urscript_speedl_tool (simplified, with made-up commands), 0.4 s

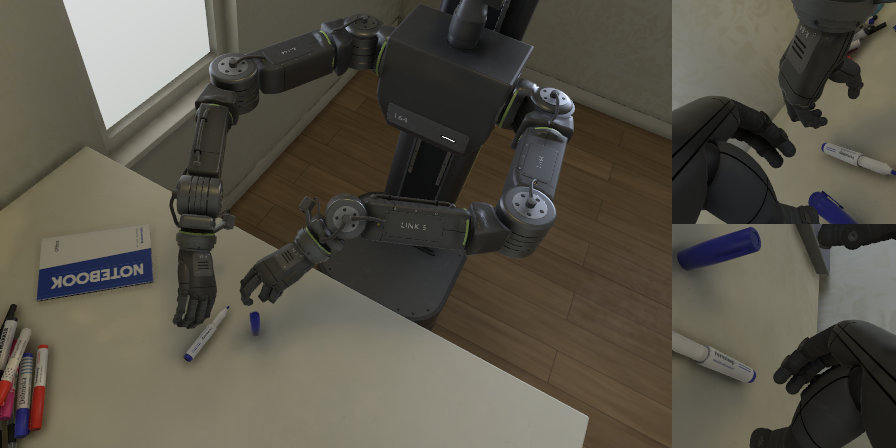R -177 825 423, -44 85 -30, 51 -4 -86, 37, tips 13 15 104, 18 64 105, 3 64 105, -10 65 102, -23 66 92. L -49 782 440, -27 94 -18, 78 33 53, 40, tips 13 -13 104, 20 -65 105, 5 -66 105, -8 -33 55, -18 -33 50. Camera 898, 8 79 61, 99 -10 0

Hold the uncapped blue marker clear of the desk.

right: speedl(in_tool([-0.003, 0.036, 0.018, 0.00, 0.03, 0.00]), a=5)
right: rq_move(137)
right: set_thumb([0.000, 0.000, 0.000])
right: set_index([0.000, 0.000, 0.000])
right: set_middle([0.000, 0.000, 0.000])
right: set_ring([0.000, 0.000, 0.000])
right: set_little([0.000, 0.000, 0.000])
left: speedl(in_tool([-0.015, -0.011, 0.040, 0.00, 0.00, 0.00]), a=5)
left: rq_move(128)
left: set_thumb([0.000, 0.000, 0.000])
left: set_index([0.000, 0.000, 0.000])
left: set_middle([0.000, 0.000, 0.000])
left: set_ring([0.000, 0.000, 0.000])
left: set_little([0.000, 0.000, 0.000])
